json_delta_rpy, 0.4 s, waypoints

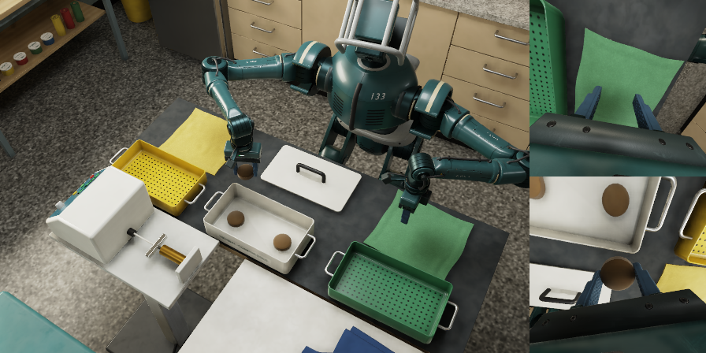R 440 -236 124, -1 0 -100, 40 -92 0, 54. L 329 278 116, 1 0 -100, -100 0 -1, 56. Base. Camera 1288 446 1420, -51 -37 -77, -52 85 -6

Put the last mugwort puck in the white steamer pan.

{"right": {"position": {"x": 101.5, "y": 100.9, "z": -11.3}, "rotation": {"roll": 0.5, "pitch": -0.4, "yaw": -22.5}, "grip": 0.40}, "left": {"position": {"x": -0.2, "y": 0.1, "z": -0.3}, "rotation": {"roll": 0.0, "pitch": 0.1, "yaw": 0.0}}, "base": {"forward": -0.1, "left": 0.0, "turn_left": 0.0}}
